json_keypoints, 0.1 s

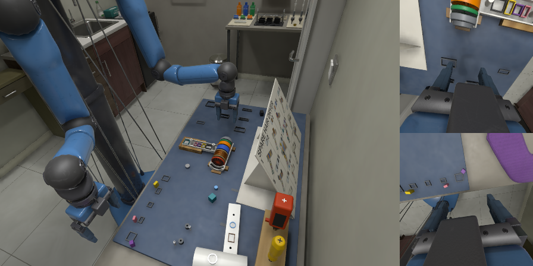R 290 -424 982, 0 0 -100, 0 -100 0, 94. L 488 167 936, 0 -1 -100, -100 1 0, 63. Base. Camera 691 -586 1566, -31 67 -68, 93 35 -8
{"right": {"points": [289.8, -423.5, 1102.1, 289.7, -366.7, 982.0, 289.7, -480.7, 982.2]}, "left": {"points": [487.6, 167.5, 1055.9, 446.7, 167.0, 935.7, 529.3, 166.3, 936.0]}, "base": [0.0, 0.0, 0.000]}

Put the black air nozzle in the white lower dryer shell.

{"right": {"points": [290.0, -423.7, 1101.9, 289.9, -366.9, 981.8, 289.9, -480.9, 982.0]}, "left": {"points": [474.6, 220.7, 1061.6, 428.0, 220.9, 941.5, 521.5, 219.9, 941.6]}}
